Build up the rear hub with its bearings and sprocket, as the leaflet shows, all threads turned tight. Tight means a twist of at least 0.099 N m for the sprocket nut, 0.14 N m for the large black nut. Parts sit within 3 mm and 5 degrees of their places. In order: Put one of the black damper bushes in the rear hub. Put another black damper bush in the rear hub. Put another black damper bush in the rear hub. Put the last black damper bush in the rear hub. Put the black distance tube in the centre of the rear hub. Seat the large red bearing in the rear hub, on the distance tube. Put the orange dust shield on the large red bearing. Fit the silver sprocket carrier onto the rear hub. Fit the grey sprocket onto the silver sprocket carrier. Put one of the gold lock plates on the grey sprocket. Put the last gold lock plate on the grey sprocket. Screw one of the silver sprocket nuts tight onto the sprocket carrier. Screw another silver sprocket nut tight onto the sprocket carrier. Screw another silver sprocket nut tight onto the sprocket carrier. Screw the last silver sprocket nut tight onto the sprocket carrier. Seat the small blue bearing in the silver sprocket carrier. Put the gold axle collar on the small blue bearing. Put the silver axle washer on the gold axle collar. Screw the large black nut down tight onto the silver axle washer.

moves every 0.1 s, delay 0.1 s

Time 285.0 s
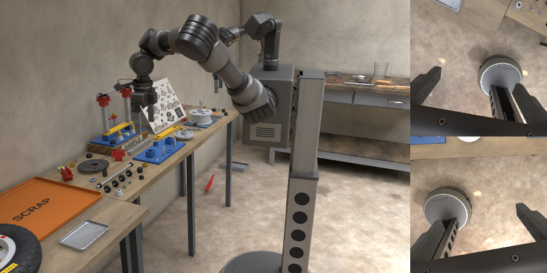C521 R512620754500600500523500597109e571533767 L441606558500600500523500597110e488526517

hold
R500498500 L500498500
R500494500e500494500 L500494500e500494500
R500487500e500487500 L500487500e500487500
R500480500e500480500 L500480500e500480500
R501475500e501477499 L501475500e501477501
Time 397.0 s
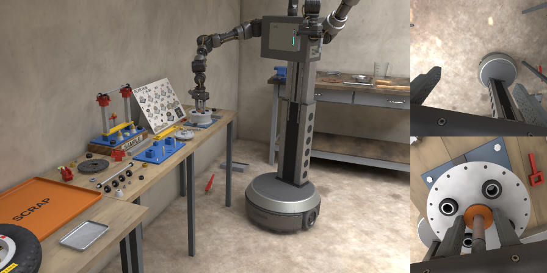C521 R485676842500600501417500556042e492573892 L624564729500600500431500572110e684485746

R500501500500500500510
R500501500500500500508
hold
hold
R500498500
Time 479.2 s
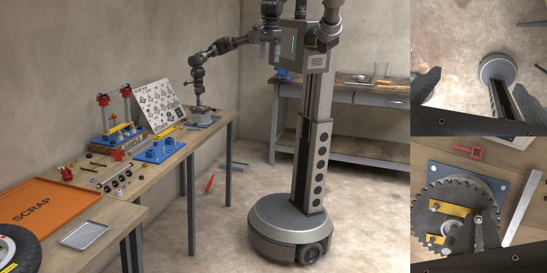C521 R481669852500600500503500600012e520578893 L563564661500600500465500593110e626485654

R500500500500527500500
hold
hold
hold
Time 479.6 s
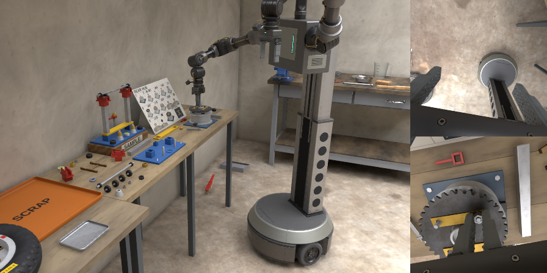C521 R481669852499600500536500593012e521579893 L564564661500600500465500593110e626485654

R500500500500500500510
R500500500500500500508
hold
hold
R500500500500488500500
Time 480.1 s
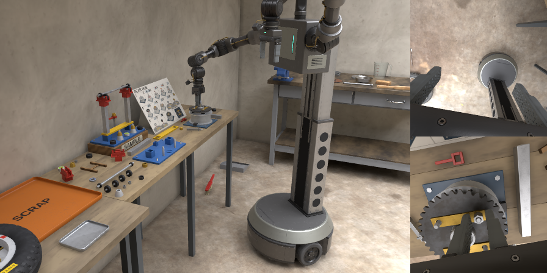C521 R481669852499600500536500593020e521579893 L563564661500600500465500593110e626485654

R500500500500468500500
R500499500500451500500e496491499
R501499500500444500500
R501500500500443500500
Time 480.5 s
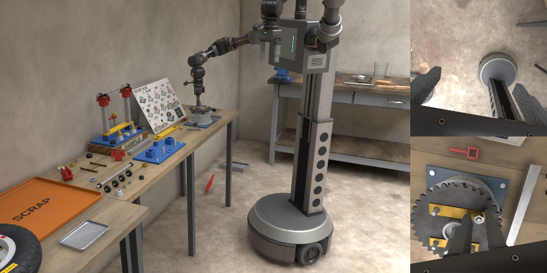C521 R481669852500600500492500600020e520578893 L563564661500600500465500593110e626485654

R501500500500443500500
R500500500500443500500
R500499500500443500500
R500500500500443500500
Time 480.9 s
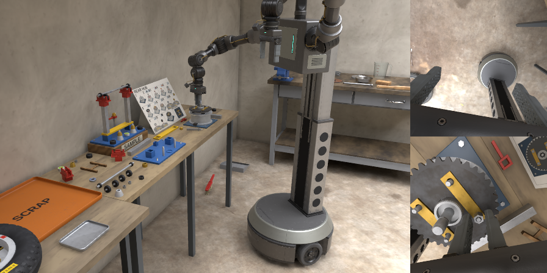C521 R481669852500600500425500567020e519575893 L563564661500600500465500593110e626485653

R500500500500443500500e496491498
R500500500500443500500
R500500500500443500500
R500500500500443500500
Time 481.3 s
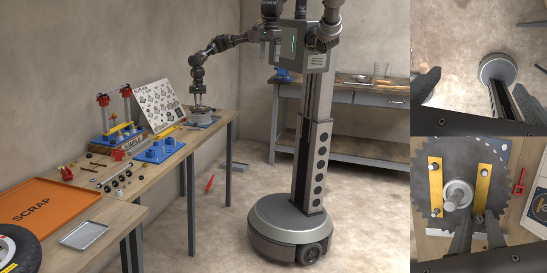C521 R481669852500600500400500497020e518572892 L563564661500600500465500593110e626485653

R500499500500443500500
R501500500500443500500
R500500500500443500500e497492498
R500500500500443500500
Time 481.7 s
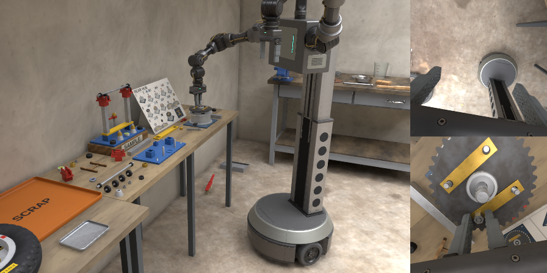C521 R481669852501600500430500429020e517570891 L563564661500600500465500593110e626485653

R500499500500443500500
R501500500500443500500
R500500500499442500500e497492498
R500500500499442500500
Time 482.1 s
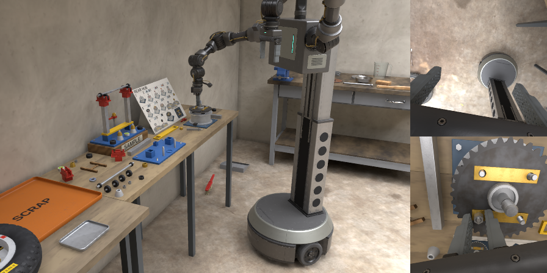C521 R481669852500600501498501400020e516568890 L563564661500600500465500593110e626485653

R500500500499442500500
R500500500500455500500
R500499500500475501500
hold
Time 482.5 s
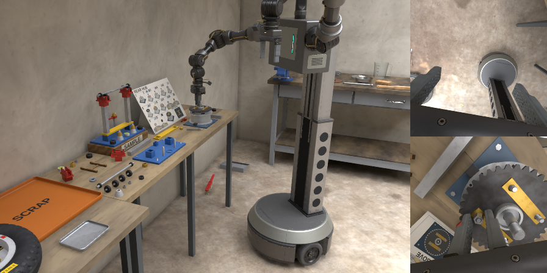C521 R481669852500600500561500421020e515565890 L563564661500600500465500593110e626485653

R501500500500499500500
R500500500500500500480
hold
hold
hold
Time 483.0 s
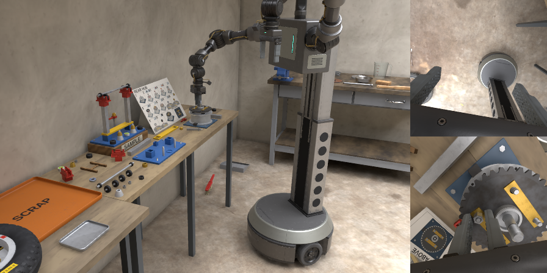C521 R481669852500600500563500423013e515565890 L563564661500600500465500593110e626485653

hold
hold
R500500500500512500500
R500500500500533500500
R500500500500551500500e501504501
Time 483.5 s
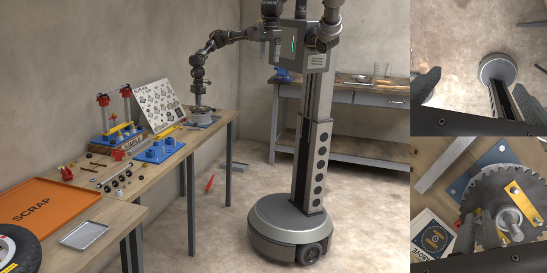C521 R481669852500600500560500420012e515565890 L563564661500600500465500593110e626485653

R500500500500558500500
R500500500500559500500
R500500500500559500500
R500500500500559500500
